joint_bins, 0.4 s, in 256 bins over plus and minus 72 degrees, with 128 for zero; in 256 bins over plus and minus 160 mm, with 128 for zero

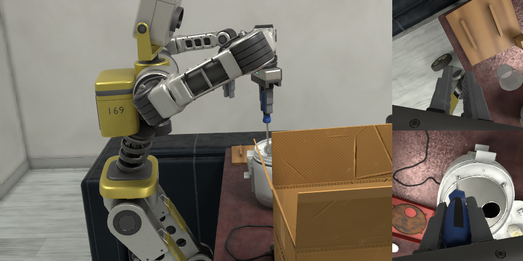R joints 120 26 -100 109 -63 86 65, 360 -61 322, 0 -2 -100, -25 97 -2, 24. L joints 96 96 -87 127 96 -98 74, 290 391 243, -1 0 -100, 69 -73 0, 15. Torso joints 396. Base. Camera 128 -1618 817, 1 94 -33, 100 -4 -7

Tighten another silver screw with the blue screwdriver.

137 126 117 126 137 120 204 0 128 128 128 128 128 128 128 34 127 128 128 128
